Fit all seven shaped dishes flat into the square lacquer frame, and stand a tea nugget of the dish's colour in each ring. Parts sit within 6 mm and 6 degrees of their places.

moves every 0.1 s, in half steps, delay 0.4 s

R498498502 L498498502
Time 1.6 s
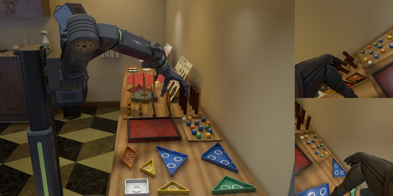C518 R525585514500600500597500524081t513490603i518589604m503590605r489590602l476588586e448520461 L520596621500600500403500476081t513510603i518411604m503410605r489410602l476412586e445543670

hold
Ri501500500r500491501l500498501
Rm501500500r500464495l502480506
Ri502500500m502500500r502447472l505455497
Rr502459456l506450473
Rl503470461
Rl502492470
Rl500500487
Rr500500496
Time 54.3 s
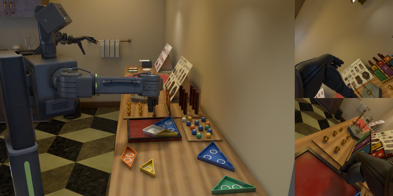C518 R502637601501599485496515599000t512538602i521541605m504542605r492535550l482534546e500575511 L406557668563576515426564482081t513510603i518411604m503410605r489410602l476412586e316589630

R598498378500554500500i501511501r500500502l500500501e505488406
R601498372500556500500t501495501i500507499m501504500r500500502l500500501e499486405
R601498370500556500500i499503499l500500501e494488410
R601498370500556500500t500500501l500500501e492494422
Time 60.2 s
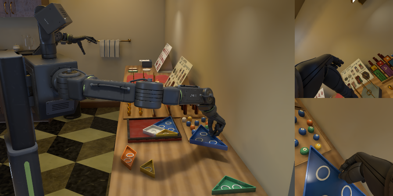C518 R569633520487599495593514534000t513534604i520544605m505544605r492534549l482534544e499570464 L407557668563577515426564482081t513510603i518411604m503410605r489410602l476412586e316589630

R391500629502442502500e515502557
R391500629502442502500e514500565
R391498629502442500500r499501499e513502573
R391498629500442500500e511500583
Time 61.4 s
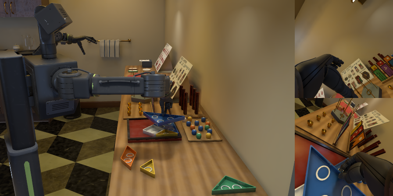C518 R516634584498599485522515596000t513534604i520544605m505544605r491536547l482535542e503571494 L406557668563577515426564482081t513510603i518411604m503410605r489410602l476412586e316589630

R466510537502482500500
R476512525502488500500
R486512514
R491506507500496500500
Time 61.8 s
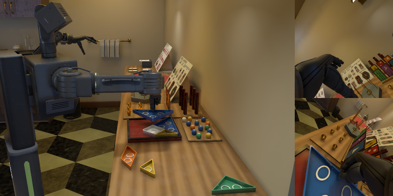C518 R503635600501599485498515599000t513534604i520544605m505544605r491536547l482535542e500573509 L406557668563576515426564482081t513510603i518411604m503410605r489410602l476412586e316589630

hold
hold
hold
hold
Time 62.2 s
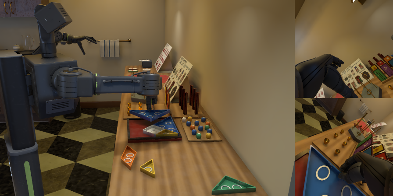C518 R500637605502599485491515599000t513534604i520544605m505544605r491536547l482535542e498575515 L406557668563577515426564482081t513510603i518411604m503410605r489410602l476412586e316589630

hold
R501498496
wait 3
R499508496494498497500
R497518495488496496500
R497522495
R496522497
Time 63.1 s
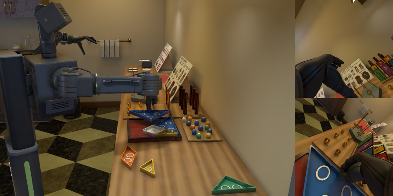C518 R500637605502599485490515598000t513534604i520544605m505544605r491536547l482535542e498576515 L406557668563576515426564482081t513510603i518411604m503410605r489410602l476412586e316589630

R499518496
R499516496
R501512496
R503510494
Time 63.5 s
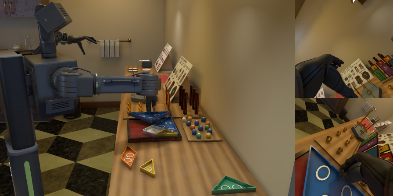C518 R499640604504598481489520597000t513534604i520544605m505544605r491536547l482535542e497576517 L406557668563576515426564482081t513510603i518411604m503410605r489410602l476412586e316589630

R503510494
R503510494
R502510498
R502510500
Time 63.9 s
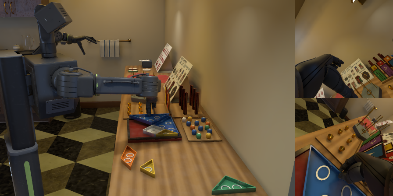C518 R499643604504598480489520597000t513534604i520544605m505544605r491536547l482535542e497578518 L406557668563576515426564482081t513510603i518411604m503410605r489410602l476412586e316589630

R502508502
R502504502
hold
hold
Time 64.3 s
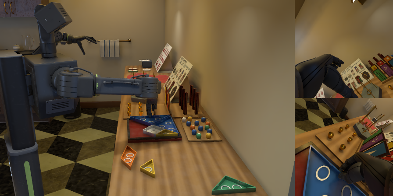C518 R500645604504598480489520597000t513534604i520544605m505544605r491536547l482535542e497579518 L406557668563576515426564482081t513510603i518411604m503410605r489410602l476412586e316589630

R498498498
Rt504532482i497486494
hold
Ri497485493
Ri499484492
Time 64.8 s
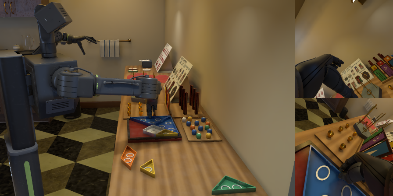C518 R501647604504598480489520597000t513534604i520544605m505544605r491536547l482535542e496580519 L406557668563576515426564482081t513510603i518411604m503410605r489410602l476412586e316589630

hold
R498500498t501518493i497492497m500492496
Rt499500500i499500500m500501500
Ri499502500
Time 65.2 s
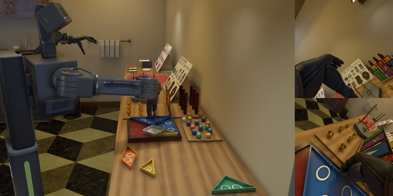C518 R500647604504598481489520597000t513534604i521544605m505544605r491536547l482535542e496580519 L406557668563576515426564482081t513510603i518411604m503410605r489410602l476412586e316589630

Rt499500499i499503500m499502500
Rt500500499i499503500m500502500
Rt500499499i499504500m500503500
Rt500495499i500508500m500506500r500499503l500499503
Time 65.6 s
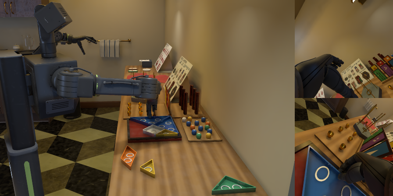C518 R500647605504598480489520597000t513532605i520544605m505545605r491536547l482535542e496580519 L406557668563576515426564482081t513510603i518411604m503410605r489410602l476412586e316589630

Rt500494500i501509501l500499502
Rt500496500i501508501r500499505l501498505
Rt500499500i501507501l500499502
R500492498i501507501l501498503
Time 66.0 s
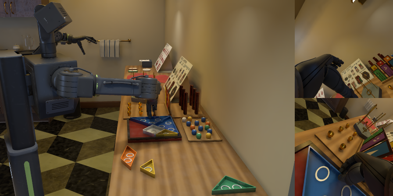C518 R500647604504598480489520597004t512530604i519547604m505548605r491536547l482535542e496580519 L406557668563576515426564482081t513510603i518411604m503410605r489410602l476412586e316589630

R500480498r500500502l501499502e502486498
R499470494500502500500i501504501e505476493
R500464486500506500500i500497500r500500502l500500501
R503470466502514500500i500496500l500500501
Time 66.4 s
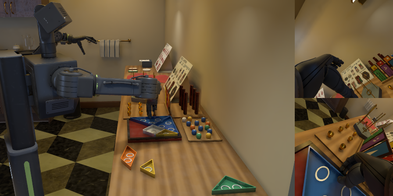C518 R500646604504598480489520597014t512526604i519552604m505552605r491534552l482533547e496580519 L406557668563576515426564482081t513510603i518411604m503410605r489410602l476412586e316589630

R507482440504528501500i500496500
R512492409508544501500r500499501
R517496377510560500500l500501501
R519498353512572500500
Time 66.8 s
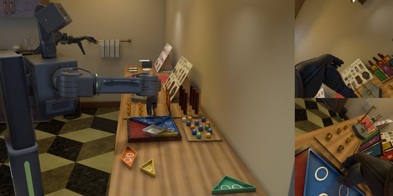C518 R500642604504598480491520598015t512526604i520556605m505552605r491534554l482532549e497577518 L406557668563576515426564482081t513510603i518411604m503410605r489410602l476412586e316589630

R519498339512578498500e508486343
R518498333513582496500
R518498331511584496500
R520498331509584493500
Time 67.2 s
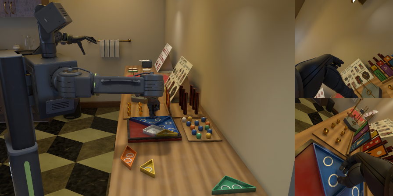C518 R503641588499599485518515597014t512526604i520553605m505552605r491534555l482533550e502574503 L406557668563576515426564482081t513510603i518411604m503410605r489410602l476412586e316589630

R520500331509584493500
R518500345507576491500
R515500367505566493500e454502406
R512500397503552494500
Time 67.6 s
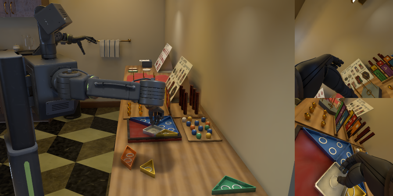C518 R506640560496600494561507579014t512526604i520553605m505552605r491533555l482533550e502573475 L406557668563576515426564482081t513510603i518411604m503410605r489410602l476412586e316589630

R510500425501538496500
R506500450499524496500
R505500470498514498500
hold
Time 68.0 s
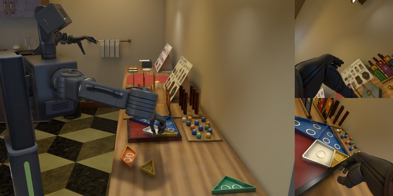C518 R509640536499600500589500546014t512526604i520553605m505552605r491533555l482533550e494575453 L406557668563576515426564482081t513510603i518411604m503410605r489410602l476412586e316589630

hold
hold
R498500498
hold
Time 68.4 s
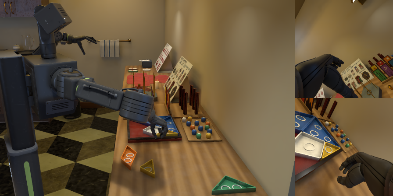C518 R511640527501600501594499533014t512526604i520553605m505552605r491533555l482533550e490575446 L406557668563576515426564482081t513510603i518411604m503410605r489410602l476412586e316589630

hold
hold
hold
R498500500
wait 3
B499499495
B496495482
B491491464
B488487450
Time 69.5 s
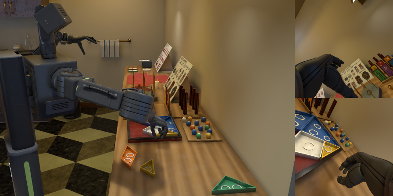C518 R511640527501600500595499533014t512526604i520553605m505552605r491533555l482533550e490575446 L406557668563576515426564482081t513510603i518411604m503410605r489410602l476412586e316589630

B486485442
B486484441
B487486448
B491490462
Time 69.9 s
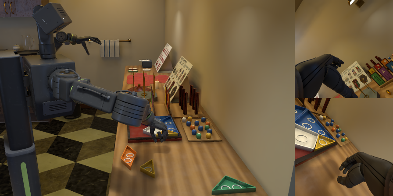C518 R510640515501600500597499525014t512526604i520553605m505552605r491533555l482533550e485575438 L416557663564577510425564487081t513510603i518411604m503410605r489410602l476412586e321589631

B495495480
hold
hold
hold
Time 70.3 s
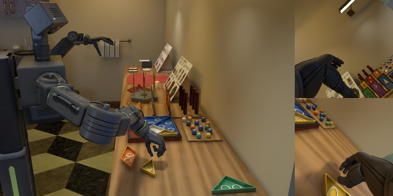C518 R505641485501600500600499509014t512526604i520553605m505552605r491533555l482533550e467575413 L437557646564577500423564500081t513510603i518411604m503410605r489410602l476412586e338589631

hold
hold
R498506498
R498512498
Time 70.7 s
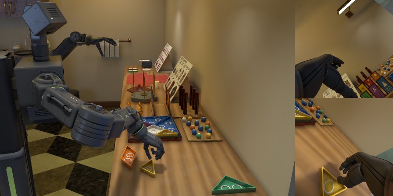C518 R504640482501600500600499507014t512526604i520553605m505552605r491533555l482533550e463575409 L439557645564577498423564502081t513510603i518411604m503410605r489410602l476412586e342589631

R500520498
R501522496
R501518496
R498512498
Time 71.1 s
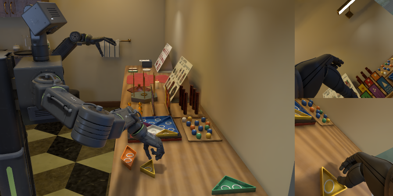C518 R504641482501600500600499507014t512526604i520553605m505552605r491533555l482533550e463575409 L439557644564576498424564502081t513510603i518411604m503410605r489410602l476412586e342589631

hold
hold
hold
R496508497
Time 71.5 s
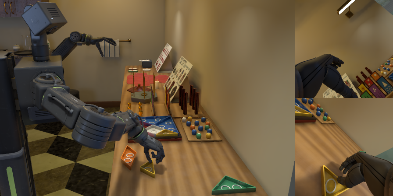C518 R504644481501600500600499507014t512526604i520553605m505552605r491533555l482533550e463576409 L439557644564577498424564502081t513510603i518411604m503410605r489410602l476412586e342589631

R496518497
R497526495
R496528497
R498524498
R498518498
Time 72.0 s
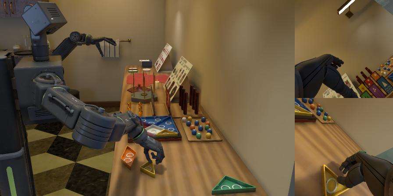C518 R504645481501600500600499507014t512526604i520553605m505552605r491533555l482533550e464576409 L439557644564576498424564502081t513510603i518411604m503410605r489410602l476412586e342589631

hold
hold
hold
Rt500501500i500497500m500498500
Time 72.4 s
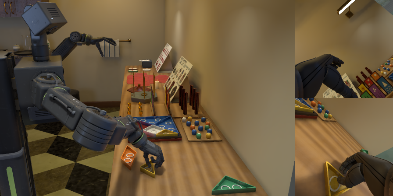C518 R504650481501600500600499507014t512526604i520553605m505552605r491533555l482533550e464578410 L439557644564577498424564502081t513510603i518411604m503410605r489410602l476412586e342589631

Rt500504500i500495500m500496500
Ri500494500m500496500
Rt500504500i500494500m500495500
Rt500503500i500494500m500495500
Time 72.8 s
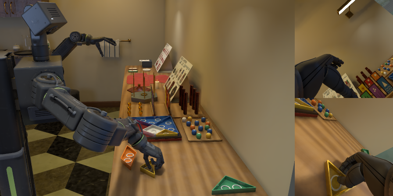C518 R504651481501600500600499507014t512526604i520553605m505552605r491533555l482533550e464579410 L439557644564576498424564502081t513510603i518411604m503410605r489410602l476412586e342589631

Rt500503500i499495499m500495500
R498496500t500504500i499496499m500496500
R498480500t501506498i499496498m500498498
R498462500t503519492i497491496m500493495r500500498l500500498
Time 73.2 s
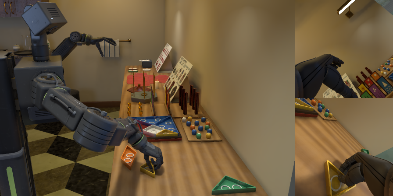C518 R504651481501600500600499507003t512530604i521546606m505547605r491533555l482533550e464579410 L439557644564576498424564502081t513510603i518411604m503410605r489410602l476412586e342589631

R498440500t504529484i496485493m499487491
R498430498t505530483i496485493m499486492r500500497l501500498
R498430498i496483492m498486492l501501498
R498444498t504528484i496482491r500500498
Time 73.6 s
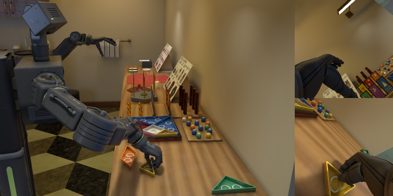C518 R504649481501600500600499507000t512531604i520543605m505544605r491533555l482533550e464578410 L439557644564577498424564502081t513510603i518411604m503410605r489410602l476412586e342589631

R498464500r500500498l500500498
R500482500i495484492m498485491r500500498l500500498
R500492500
Rr500500498l500500498
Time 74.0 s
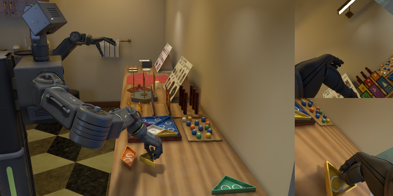C518 R504638481501600500600499507000t513534603i520543606m505544605r492533552l482534547e462575408 L439557644564576498424564502081t513510603i518411604m503410605r489410602l476412586e342589631

hold
hold
Rm498484490r500501499l500501499
hold
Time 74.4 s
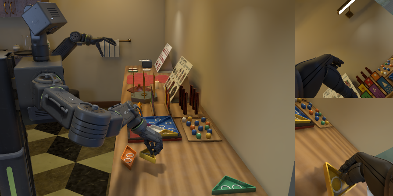C518 R504635481501600500600499507000t511534603i520543606m506544605r492533550l482534545e461574407 L439557644564576498424564502081t513510603i518411604m503410605r489410602l476412586e342589631

B500499503
B500498513
Rt507528485r500501499 B499495528
B499492542
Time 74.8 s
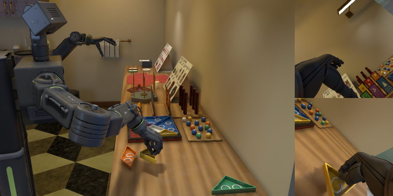C518 R504635481501600500600499507000t511534603i519543606m506544605r492534548l482534544e461574407 L439557644564576498424564502081t513510603i518411604m503410605r489410602l476412586e342589631

B499490554
B499489563
B498488569
B498487572
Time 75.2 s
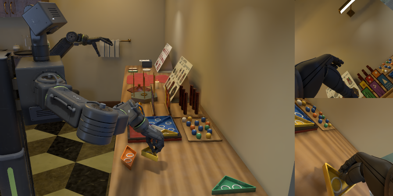C518 R506635487501600500599499513000t511534603i519543606m506544605r492535548l482535543e466574410 L432557646564577502423564497081t513510603i518411604m503410605r489410602l476412586e337589628

B498487573
B499487570
B499488564
Rm498483489r500501499l500500499 B499490554
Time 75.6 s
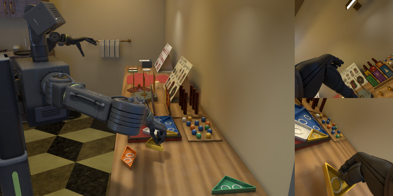C518 R509635507501600500595499532000t511534603i519543606m506544605r492535547l482535543e484574423 L406557649563577514425564483081t513510603i518411604m503410605r489410602l476412586e318589614

B499493542
B499495529
B499497515
hold
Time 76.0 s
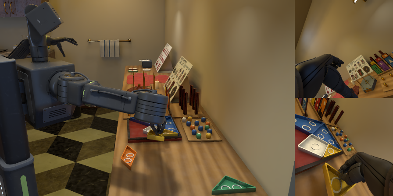C518 R509635528501600500586499550000t511534603i519543606m506544605r492535547l482535543e501574441 L379557646559576527431564468081t513510603i518411604m503410605r489410602l476412586e299589593

hold
hold
hold
hold
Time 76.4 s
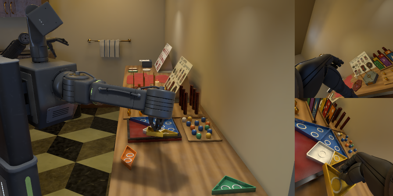C518 R507635535501600500582499557000t511534603i519543606m505544605r492536547l481535542e508574450 L369557644557576531433564463081t513510603i518411604m503410605r489410602l476412586e292589583

R498498500500496500500
R498498502500492500500
R495498507500484500500
R494500511500474500500t508528484m498483488
R491500517500462500500
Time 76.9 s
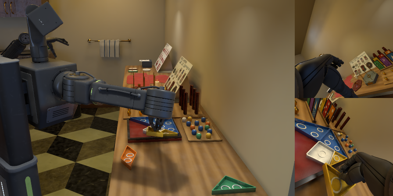C518 R507635535501600500582499557000t511534603i519543606m505544605r492536546l481535542e508574450 L369557644557577531433564463081t513510603i518411604m503410605r489410602l476412586e292589583

R488498522500452500500
R486498528500442500500
R483498534500432500500
R480498537502422500500
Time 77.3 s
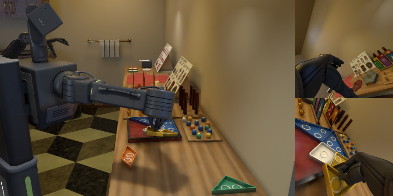C518 R507635537501600500577499563000t512534603i519543606m505544605r492536546l481535542e508574450 L369557644557576531433564463081t513510603i518411604m503410605r489410602l476412586e292589583

R477498541502416500500
R477498543502412500500e512488530
R477498545500410500500e517482547
R479498545502408500500
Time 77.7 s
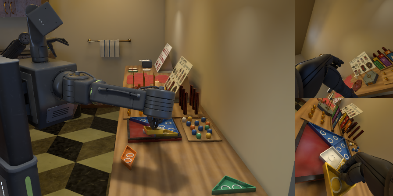C518 R504635541501600500553500584000t512534603i519543606m505544605r492536546l481535542e508573449 L369557644557576531433564463081t513510603i518411604m503410605r489410602l476412586e292589583

R479498547502408500500
R479496547502410502500
R477496547500410502500
R475496547502408502500
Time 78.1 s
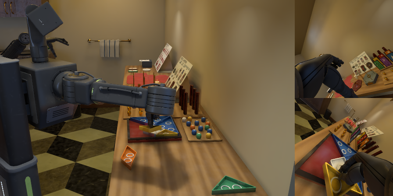C518 R500635548501600500505500600000t512534603i519543606m505544605r492536546l481535542e509572454 L369557644557576531433564463081t513510603i518411604m503410605r489410602l476412586e292589583

R475498547502408500500
R475498547502408500500
R475498545502410500500e493516608
R475498543500414500500i496485493e486514613
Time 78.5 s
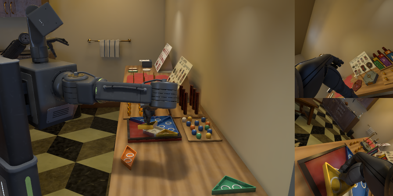C518 R497635557501600499454501589000t512534603i519543606m505544605r492536546l481535542e512571466 L369557644556577531433564463081t513510603i518411604m503410605r489410602l476412586e292589583

R478498539500420500500e481506608
R481498533500430500500e478498602
R485498530500438500500e476484591
R488502522500452500500e477474573
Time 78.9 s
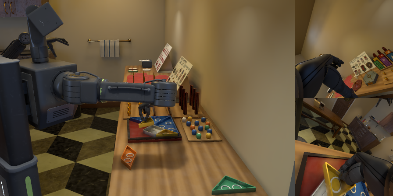C518 R493635565500600500415500552000t512534603i519543606m505544605r492536546l481535542e512575483 L369557644556577531433564463081t513510603i518411604m503410605r489410602l476412586e292589583

R491506517500462498500e478478561
R494510511500474498500e481486542
R495514505500482498500e487496534
R498512502500490500500e490494525
